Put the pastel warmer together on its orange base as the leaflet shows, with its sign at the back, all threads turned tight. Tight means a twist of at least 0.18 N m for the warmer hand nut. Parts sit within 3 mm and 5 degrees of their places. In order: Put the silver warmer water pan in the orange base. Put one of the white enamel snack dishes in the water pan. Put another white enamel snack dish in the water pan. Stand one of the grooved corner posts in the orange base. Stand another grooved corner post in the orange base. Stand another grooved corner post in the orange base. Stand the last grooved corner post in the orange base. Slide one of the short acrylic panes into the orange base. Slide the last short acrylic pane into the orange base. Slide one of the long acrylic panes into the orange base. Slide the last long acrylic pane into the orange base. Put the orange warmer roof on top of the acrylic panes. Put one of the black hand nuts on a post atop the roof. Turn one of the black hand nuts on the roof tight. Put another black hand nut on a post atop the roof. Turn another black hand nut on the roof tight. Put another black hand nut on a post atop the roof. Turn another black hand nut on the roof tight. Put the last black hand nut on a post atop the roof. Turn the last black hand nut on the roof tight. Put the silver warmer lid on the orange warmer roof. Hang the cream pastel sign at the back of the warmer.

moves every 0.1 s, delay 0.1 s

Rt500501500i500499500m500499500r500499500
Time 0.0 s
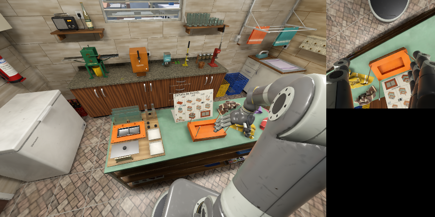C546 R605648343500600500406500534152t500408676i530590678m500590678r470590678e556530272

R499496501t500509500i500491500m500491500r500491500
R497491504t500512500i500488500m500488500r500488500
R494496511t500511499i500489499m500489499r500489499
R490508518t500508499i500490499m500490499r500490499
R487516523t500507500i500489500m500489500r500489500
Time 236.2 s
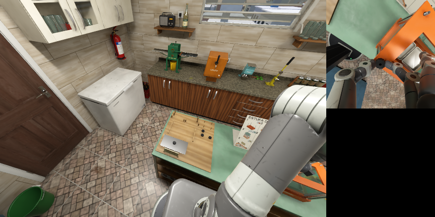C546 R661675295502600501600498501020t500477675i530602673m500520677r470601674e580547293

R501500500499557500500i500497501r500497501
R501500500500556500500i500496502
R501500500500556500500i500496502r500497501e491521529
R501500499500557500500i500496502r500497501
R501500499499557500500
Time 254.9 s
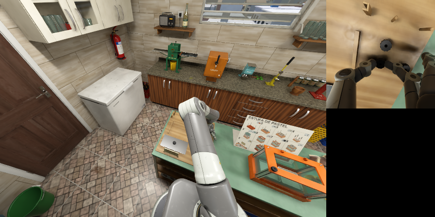C546 R590724381501600500599499483019t500477675i530605672m500519677r470608670e530591332

R515478487500491500500i500495502r500496502e507481494
R525478478500486500500
R532477472500482500500i500496501r500496502
R534476470500480500500r500495502
R535475469499479500500
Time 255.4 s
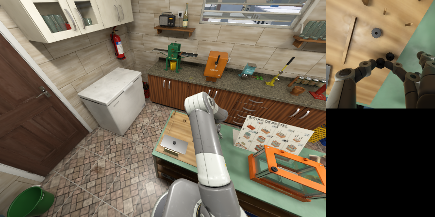C546 R602712371502600501600498507019t500477675i530596675m500519677r470603673e540577327

R535475469499479500500i500499501r500495502
R536476469499479500500r500495502
R536476469499479500500e528477483
R535476469500479500500e526479482
R535476469500480500500
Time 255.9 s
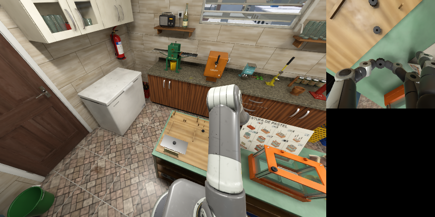C546 R621699354502600502588498547019t500477675i530595676m500519677r470595676e556562318

R535475468499480500500
R536475469499479500500
R536475469499479500500
R535475470500479500500
R536475469500479500500
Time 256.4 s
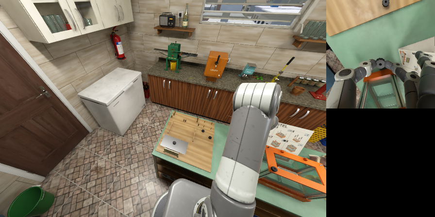C546 R641685337501600502563498578019t500477675i530594676m500519677r470595676e571552304

R536476469499480500500
R535477470499481500500
R534478471500480500500e519495482
R534484470500480500500
R536490469500479500500
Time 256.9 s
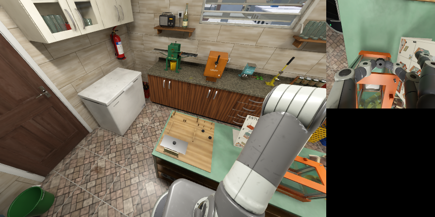C546 R660672320501600502528497596019t500477675i530594676m500519677r470595676e583549293

R539494467500478500500
R540496465500477500500
R540496465500477500500
R540495466500477499500
R540495466500477499500
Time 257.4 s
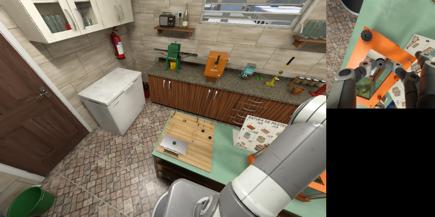C546 R682669302499600502485498599019t500477675i530594676m500519677r470595676e599553283

R540496465500477499500
R540496465500477499500e529517482
R540496465500477500500e528519481
R540496466500476500500e529521478
R539496466500477499500e528522477
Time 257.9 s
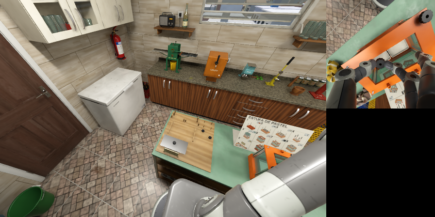C546 R704667283498600502444498583019t500477675i530594676m500519677r470595676e616562271

R536496468500479499500e526523478
R531496473500482499500e523523481
R524497480501486499500e517519485
R517499486500490499500e512514489
R508499492500495499500e507507494
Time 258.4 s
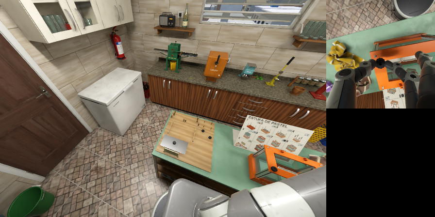C546 R721665268498600502419497558019t500477675i530594676m500519677r470595676e627574262

Re502501500
R500500500
hold
hold
hold
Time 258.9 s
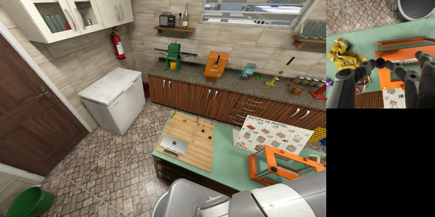C546 R723665267499600501417498556019t500477675i530594676m500519677r470595676e627574262

R499505501500499500500
R499512501
R499514500
R500510500
R499505500
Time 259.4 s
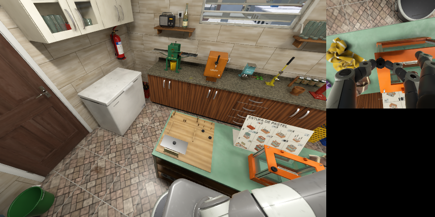C546 R722670267498600501417498555019t500477675i530594676m500519677r470595676e628576262

hold
hold
hold
R500501500
R500503500
R500505500
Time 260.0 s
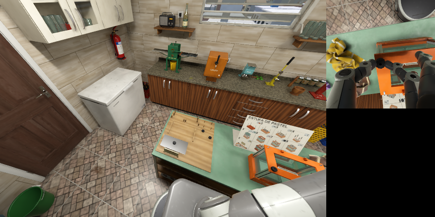C546 R722671267499600501417498555019t500477675i530594676m500519677r470595676e628576262

R500506500
R500506500
R499504500
R499502500
hold
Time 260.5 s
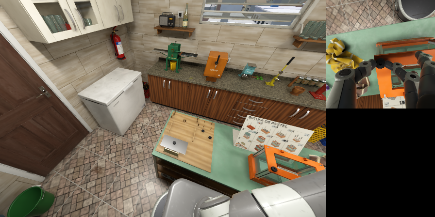C546 R722674267499600501417498555019t500477675i530594676m500519677r470595676e628577262

hold
R500500500499511501500t500513496m500482493
R500500500499525501500t500514495m500479492
R500500500500538500500
R499500500500547499500t500514495
R500500500500551500500m500478491
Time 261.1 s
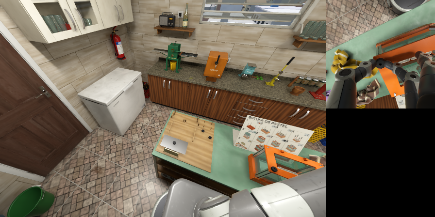C546 R722674267499600502448498586018t500478675i530594676m500519677r470595676e628577265

R500500500500552500500
R500500500500552500500
R500500500500552500500
R501500500500552500500e498507516
R501501500500553500500
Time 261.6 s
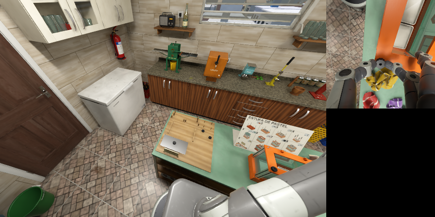C546 R723674267500600502544498590018t500478675i530594676m500519677r470595676e627579272

R501500500499554500500
R501500500500554500500
R501501500500554500500
R501501499500554500500
R501501499499554500500e499513515
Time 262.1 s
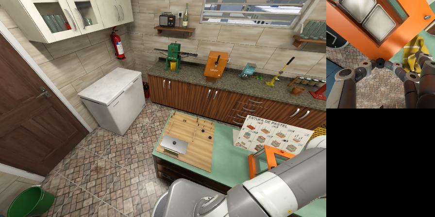C546 R723674267502600501600498508018t500477675i530594676m500519677r470595676e626584279

R501500499499554500500
R501501499500554500500
R501501498500555499500
R501501498500554499500e501516511
R500501498500554500500
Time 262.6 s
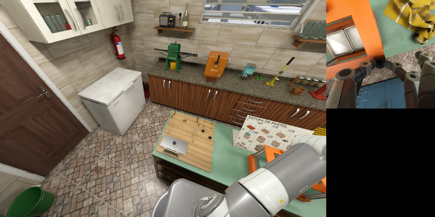C546 R723674267501600499557498418018t500477676i530594676m500519677r470595676e626591286

R500501498500554500500
R500501498500554500500
R500501498499554500500e503518505
R500501499499554501500
R500501499500555500500
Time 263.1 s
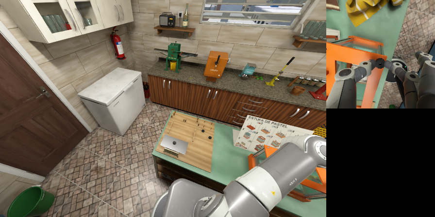C546 R723674267499600498458498409018t500477676i530594676m500519677r470595676e627600289

R500501498500555500500e503518502
R500501499500554500500
R500501499500554500500
R499501499500546500500
R500501499500535500500
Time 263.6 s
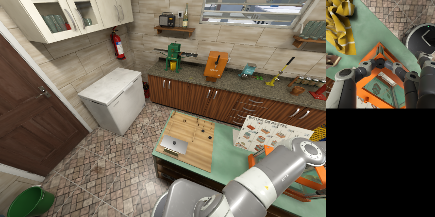C546 R722674267498600499401498489018t500478675i530594676m500519677r470595676e628608291

R500501499500521500500
hold
hold
Rt500513495m500481492
R499500499500498501500t500506498m500491497
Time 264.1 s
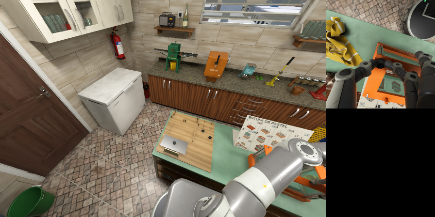C546 R722674267498600500401498515018t500478675i530594676m500519677r470595676e628609291

R499500499500491501500t500499500m500501500
R500500498500481500500t500498500m500502500
R500500499501466500500t500497500m500503500e498494499
R500500500501454500500t500496500m500503500
R500500500500448500500t500494500i500511494m500506500r500511494
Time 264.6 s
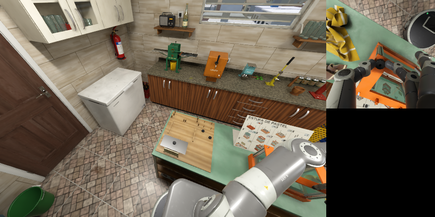C546 R722674267498600500403498476024t500474676i530594676m500522678r470595676e628606289

R500499500500446500500t500494500i500517491r500517491
R500498500500445500500t500497500i500517491r500517491e498486498
R500499500500445500500i500516489r500515490
R500500500500445500500i500513490r500514490
R500499500500446500500i500511491r500511491
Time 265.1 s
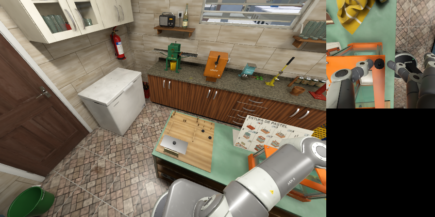C546 R723674267499600498473498404035t500469676i530615665m500527678r470615665e627597288

R500499500500446500500r500507494e497486496
R500500500500445500500i500504497m500501500r500502498
R500500500500446500500
R500499500500446500500i500501499r500503497
R500499500500446500500r500505496e499487492
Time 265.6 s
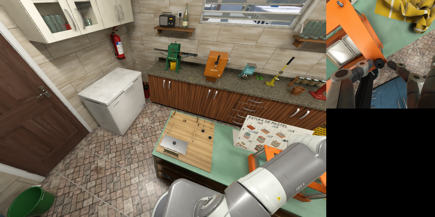C546 R723674267501600498569498428035t500469676i530625657m500528678r470621660e626588284

R500499500500447500500
R500500501500448500500i500502498
R500500500500448500500i500504497
R499500500500448500500
R499499500500449500500i500502498e501492488
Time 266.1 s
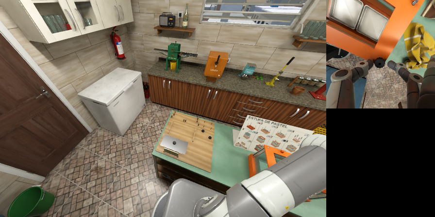C546 R723674267502600500598498522036t500469676i530624658m500528678r470623658e626582277

R499499501500448500500
R500499500500448500500
R500500500500448501500
R500500500500448501500
R500500500500449500500
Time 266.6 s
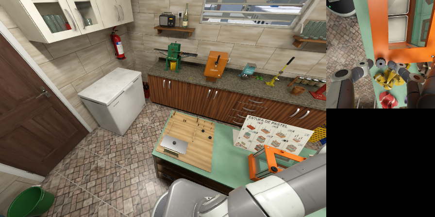C546 R723674267501600502534498594036t500469676i530625657m500528678r470623658e627578269

R499500500500452500500e502497490
R499500500500461500500
R500500500500474500500
R500500500500487500500
R500499500
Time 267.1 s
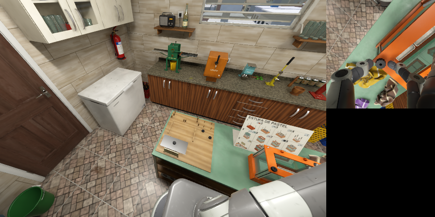C546 R722674267499600502464498593036t500469676i530625657m500528678r470623658e628577265

hold
hold
R500501500t500506500m500494500r500501499
Rt500512500m500489500
Rt500508500m500492500
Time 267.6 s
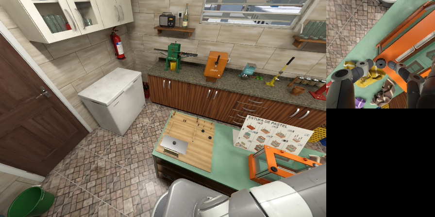C546 R723674267499600502463498593031t500471676i530625657m500526678r470623658e628578265

R500500501500501500500t500504499i500498502m500495498r500501499
R500501500500504500500t500506497i500493506m500488495r500498502
R500501500500508500500t500512494m500480491r500494505
R500500500500516500500i500493506m500479492r500491507
R500499500500525500500t500514495i500492506m500478492r500491507
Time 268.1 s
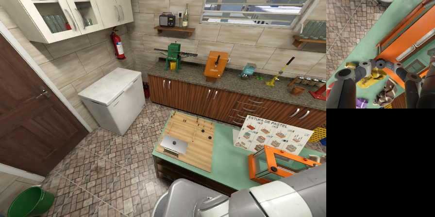C546 R723674267499600502472498596020t500477675i530619662m500521677r470618663e628578266

R500499500500537500500i500492506r500494505
R500499500500548500500i500492506r500497502e497504515
R500500500500553500500i500492505
R501500500499553500500r500498501
R501500500500554500500i500497502r500497502
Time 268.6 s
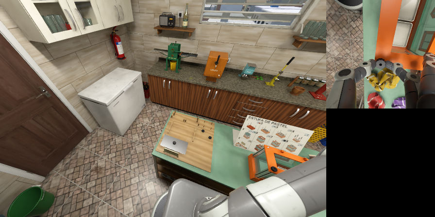C546 R723674267501600502552498586020t500477675i530608670m500520677r470609670e627580273

R501500500500554500500i500496502r500497502
R501500500499553500500i500495503m500480492r500496502
R501500499499553500500i500497502r500498501e498511516
R501500499500553499500i500497501
R501500499500554499500i500499500r500497501
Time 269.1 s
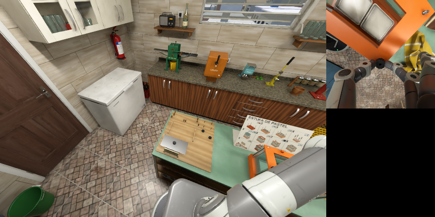C546 R723674267502600500600498500020t500477675i530603673m500520677r470604672e626585281

R501500499500554500500
R501500499500553500500i500497501r500497502e501516511
R501500499500553500500i500496502r500495502
R501500499500553500500
R501500499499554500500i500496502r500498501
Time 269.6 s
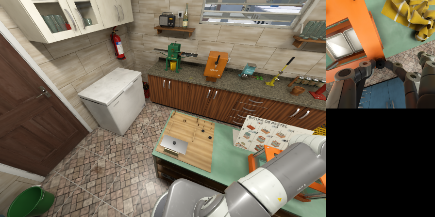C546 R723674267501600498552498414020t500476675i530598675m500520677r470599675e626592286

R500500499499554500500r500497501
R500500499500553500500e502516505
R500500499500553500500
R500500499500554500500
R500500499500554500500
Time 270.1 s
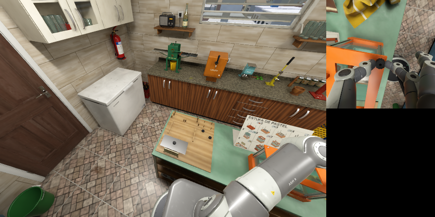C546 R723674267499600498453498412020t500477675i530595676m500520677r470594676e627600289

R500500499500553500500e503517502
R500500499500553500500
R500500500500554500500
R500500500500552500500
R500500500500542500500
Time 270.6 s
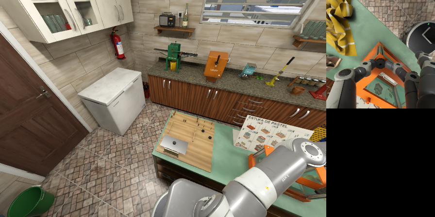C546 R723674267498600500400498495020t500477675i530595676m500520677r470594676e628608290

R500500500500530500500e503511500
R500500500500516500500
hold
hold
Rt500511496m500484494
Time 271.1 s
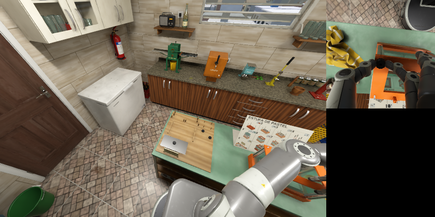C546 R723675267498600501405498532020t500477675i530595676m500520677r470594676e628611291

R500500500500498500500t500504499m500494498
R500500500500491500500t500499500m500501500
R499500500500482500500t500498500m500502500
R499499499500467500500t500496500m500503500
R500499499500454500500t500496500m500504500
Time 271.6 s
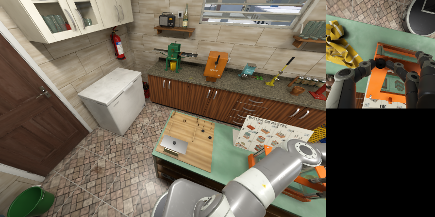C546 R722675267498600500401498512024t500475676i530595676m500523678r470594676e628609290

R500498499500448500500t500495500i500514492m500504500r500515492
R500498500500446500500i500522487m500503500r500520489e499487498
R500499500500445500500i500523486m500502500r500522486
R499500500500445500500i500516489r500517488
R500499500500446500500i500509492r500511491
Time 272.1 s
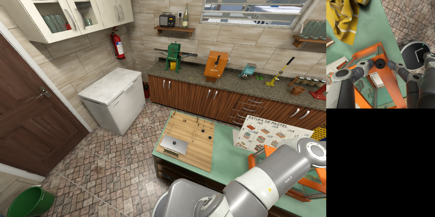C546 R723674267498600499438498422034t500470676i530617664m500527678r470614665e627600289

R500499499500446500500i500505495r500507494e498487497
R500500499500446500500i500504496m500501500r500504497
R500500500500446500500i500503497
R500499500500446500500i500503497
R500499500500446500500
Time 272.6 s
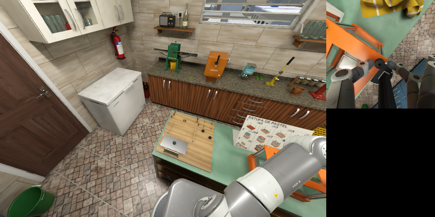C546 R723674267500600498537498407035t500470676i530619662m500528678r470625657e626592286

R500499500500446500500i500503497e499487493
R500499500500446500500i500503497
R500500500500446500500
R500499501500446500500
R499500500500446500500
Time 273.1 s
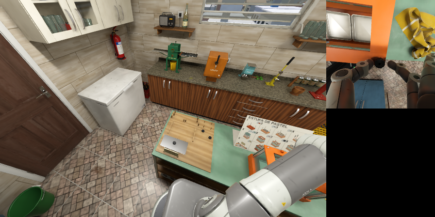C546 R723674267502600500599498485035t500470676i530616665m500528678r470625657e626584280

R499500501500448500500i500506495e501491489
R500499500500448500500
R500500500500448500500
R500499499500449500500i500505496
R499500500500449500500i500505496
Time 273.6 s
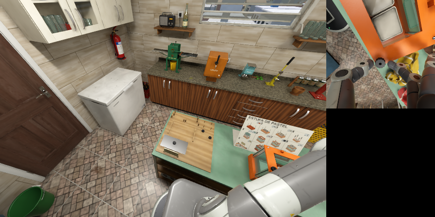C546 R723674267502600501565498576035t500470676i530618663m500528678r470625657e627579272

R499499501500449500500i500505496
R499500500500448500500i500504496e503499489
R500500499500454500500i500503497
R500500500500464500500
R500499500500478500500
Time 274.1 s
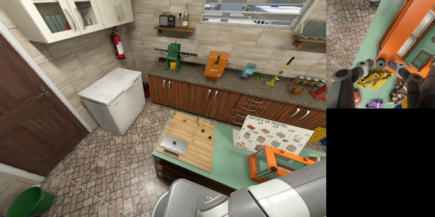C546 R723674267500600502478498598035t500470676i530624658m500528678r470625657e628577266

R499500500500491500500
R500500500
hold
hold
Rt500508500m500492500
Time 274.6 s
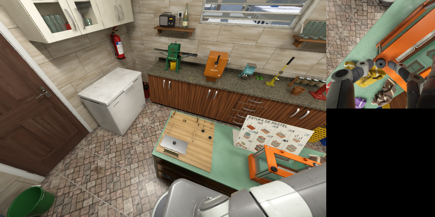C546 R723674267500600502465498594035t500470676i530624657m500528678r470625657e628577265

R499501500500500501500t500511500m500489500
Rt500502500m500499500
R500501501t500504499i500498502m500494498r500499501
R500501500500503500500t500507497i500493506m500486494r500495504
R500500500500508500500t500515495m500476491r500492507
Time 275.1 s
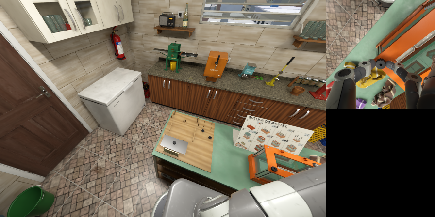C546 R722674267499600502466498594021t500477675i530623659m500521677r470623658e628578265

R500500500500516500500i500492506r500492507
R500500500500525500500t500514495i500492506r500492506
R501499500500538500500i500492506r500492506
R501500500500548500500i500492505r500492505
R501500500500553500500i500492505r500492505
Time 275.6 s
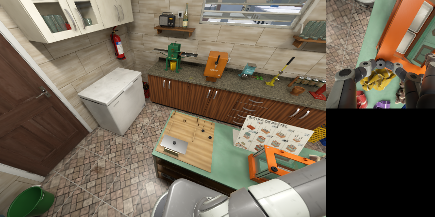C546 R723674267500600503524498597018t500478675i530611668m500520677r470611668e628579269

R501500500499554500500i500492505r500493504e496505517
R501500500499553500500i500492505r500493504
R501500500500553500500i500492505r500493504
R501500499500553499500e498509517
R501500499499553500500i500497501r500496502
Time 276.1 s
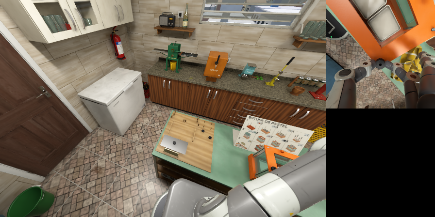C546 R723675267502600501596498529018t500478675i530599675m500519677r470601674e626583278

R501500499499553500500
R501500499500554500500
R501500499500554499500i500497501r500498501
R501500499500553500500
R500500499500553500500e501516511
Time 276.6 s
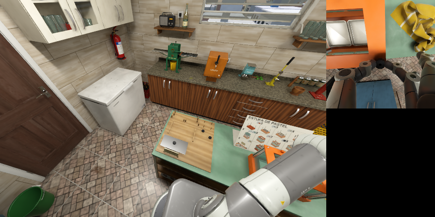C546 R723675267501600499574498433018t500477675i530596676m500519677r470598675e626589284

R500500499500553500500
R500500499499553500500
R500500499499554500500
R500500499500554500500
R500500499500553500500e502517504
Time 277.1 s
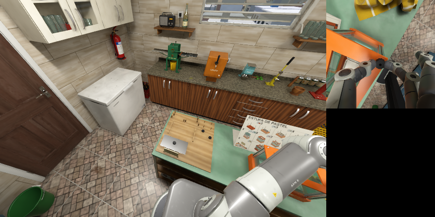C546 R722675267499600498481498402018t500477675i530595676m500519677r470597676e626597288

R500500499500553500500
R500500499500553500500
R500500499500554500500
R500500499499553500500e503517502
R500500500499553500500
